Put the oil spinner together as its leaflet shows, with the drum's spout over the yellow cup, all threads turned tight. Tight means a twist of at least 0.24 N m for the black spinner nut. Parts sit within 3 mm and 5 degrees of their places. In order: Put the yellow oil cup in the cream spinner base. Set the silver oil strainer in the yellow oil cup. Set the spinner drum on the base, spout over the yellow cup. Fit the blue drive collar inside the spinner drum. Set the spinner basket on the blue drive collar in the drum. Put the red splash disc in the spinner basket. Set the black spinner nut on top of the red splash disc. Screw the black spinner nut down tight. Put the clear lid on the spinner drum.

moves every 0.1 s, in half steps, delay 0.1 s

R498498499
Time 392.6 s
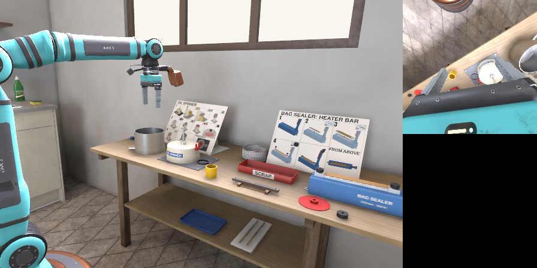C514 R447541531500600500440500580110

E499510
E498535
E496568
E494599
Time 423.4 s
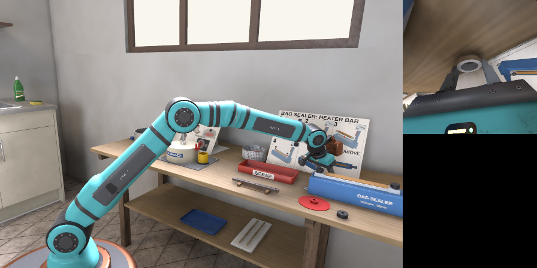C514 R644614524547585523455500590053

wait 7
R498494499
hold
hold
R497496501
hold
R497492501
R495468502
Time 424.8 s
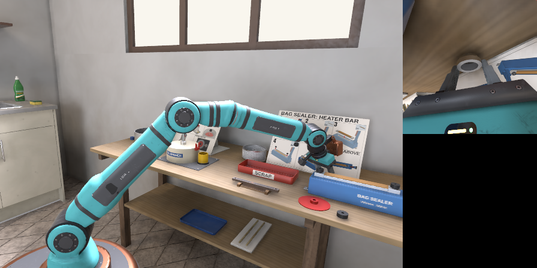C514 R644614524547585523455500590053

R487440504500496500500
R462418513501488498500
R435414523500480500500
R408424532500470500500
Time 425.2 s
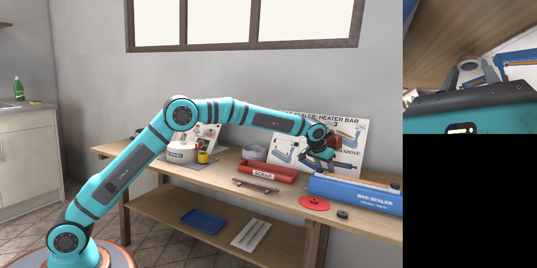C514 R640604525546585526451500587053

R390444538500464500500
R381464539502460501500
R376476542502460501500
R374484543502460501500
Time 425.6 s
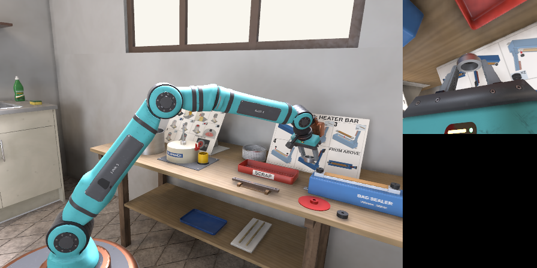C514 R620594532540585536433501574053

R372490543500458500500
R371492542499458501500
R373492542500458503500
R373494541499458503500
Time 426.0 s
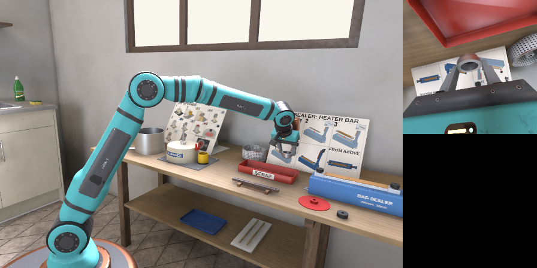C514 R596593540529585544416501554053

R371494541501458502500
R370494540501458502500
R372492541501458502500
R373492542501458502500
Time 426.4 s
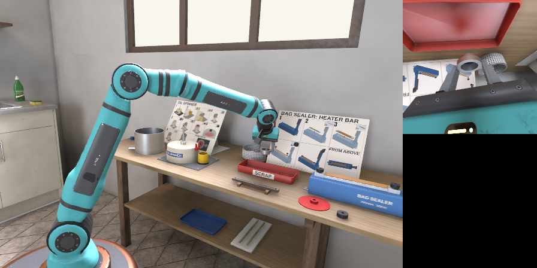C514 R573592548516585551404501529053

R372494541501458502500
R371492540500458500500
R370494539500458500500
R370494538500458502500
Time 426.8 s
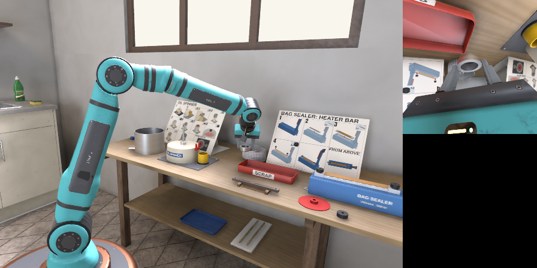C514 R549591555502585553400501503053

R372496539500458502500
R373498539500458502500
R371504538500458502500
R374514536500458502500
